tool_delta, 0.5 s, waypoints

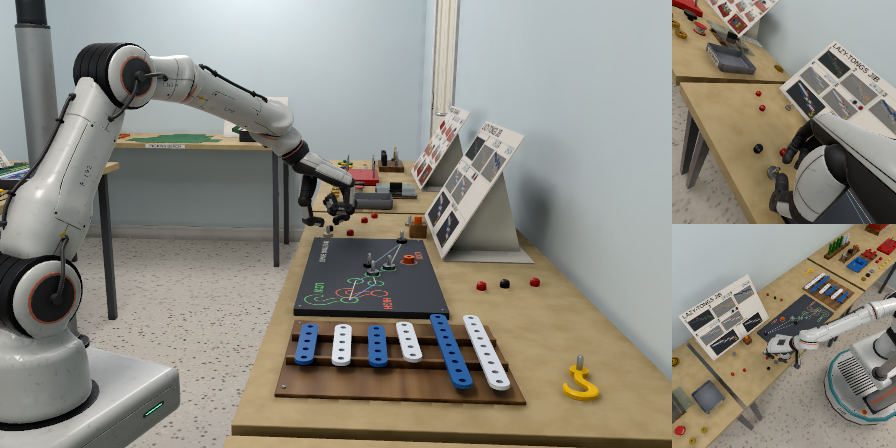R -12 352 1426, 5 100 2, 92 -6 39, 8, tips 25 46 155, 25 88 157, 9 62 105, -14 57 94, -30 56 85. Base. Camera 372, 0 24 97, 100 -1 0

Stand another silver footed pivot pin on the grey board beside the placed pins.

R505502521500500500499t500500500i500500500m500500500r500501499l500500500 B500500500
